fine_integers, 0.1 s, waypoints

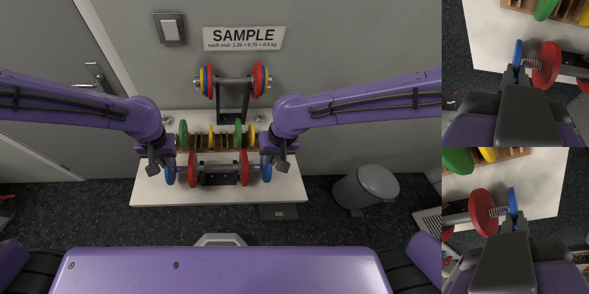R 374 -151 965, 0 0 -100, 3 -100 0, 12. L 365 166 967, 0 0 -100, 3 -100 0, 12. Base. Head 0 57. Camera 121 0 1440, 54 0 -84, 0 -100 0
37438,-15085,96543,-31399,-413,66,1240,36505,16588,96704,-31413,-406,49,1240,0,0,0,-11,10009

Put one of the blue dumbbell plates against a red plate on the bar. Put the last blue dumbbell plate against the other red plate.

37331,-14824,96668,-31418,-386,-16,0,36412,16295,96839,-31393,-439,-42,0,37,0,6,-13,10004
